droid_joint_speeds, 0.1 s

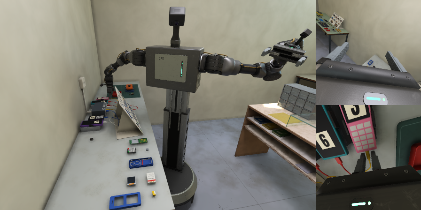R joints 96 137 -133 71 -49 9 -94, -143 -738 52, 3 -4 -100, -84 -55 -1, 17. L joints 109 120 -65 126 -40 27 -65, 349 519 612, 91 -41 -11, -38 -90 20, 110. Torso joints 857. Base. Camera 1130 327 696, -84 -34 -41, -39 92 2

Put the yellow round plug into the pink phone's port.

[-0.14, 0.03, 0.13, 0.13, -0.04, 0.00, 0.06, 0.84, 0.00, 0.00, -0.01, -0.01, 0.00, 0.00, -0.01, 0.00, 0.001, 0.000, 0.000, 0.00]
